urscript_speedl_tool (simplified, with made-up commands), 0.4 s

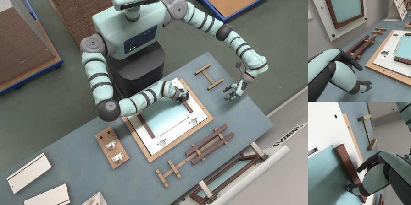R 167 996 375, 24 90 -35, 83 0 56, 21, tips 13 17 105, 13 65 105, 6 37 60. L 374 918 378, -59 81 1, 2 0 100, 18, tips 13 -18 104, 13 -61 105, 5 -37 62. Base. Camera 1027, 0 94 34, 100 0 0

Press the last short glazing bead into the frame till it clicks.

right: speedl(in_tool([-0.016, 0.023, -0.034, 0.01, 0.17, 0.02]), a=5)
right: rq_move(195)
right: set_thumb([0.000, 0.000, 0.000])
right: set_index([0.000, -0.008, 0.000])
right: set_middle([0.000, 0.000, 0.000])
left: speedl(in_tool([0.000, 0.000, 0.000, 0.00, 0.00, 0.00]), a=5)
left: rq_move(196)
left: set_thumb([0.000, 0.000, 0.000])
left: set_index([0.000, 0.000, 0.000])
left: set_middle([0.000, 0.000, 0.000])
set_base([0.000, 0.000, 0.000])
